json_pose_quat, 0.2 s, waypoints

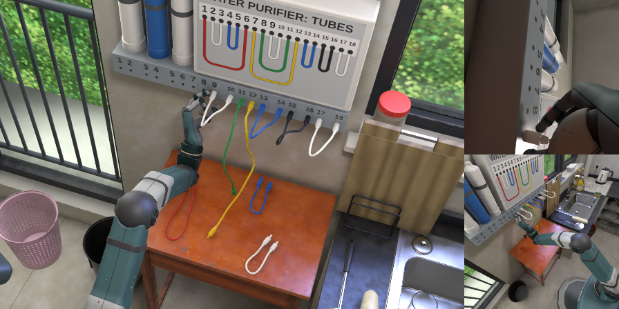R 762 31 423, 81 -42 42, -9 62 78, 13, tips 14 27 124, 15 68 124, 7 43 68. Base. Camera -333 -455 1649, 59 22 -78, 40 -91 4
{"arm": {"position": [0.762, 0.031, 0.423], "rotation": [0.809, 0.370, 0.393, 0.233], "gripper": 0.013, "thumb": [0.014, 0.027, 0.124], "index": [0.015, 0.068, 0.124], "middle": [0.007, 0.043, 0.068]}, "base": [0.000, 0.000, 0.000]}

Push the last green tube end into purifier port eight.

{"arm": {"position": [0.753, 0.036, 0.418], "rotation": [0.804, 0.370, 0.397, 0.243], "gripper": 0.014, "thumb": [0.015, 0.026, 0.124], "index": [0.015, 0.068, 0.125], "middle": [0.007, 0.043, 0.072]}}
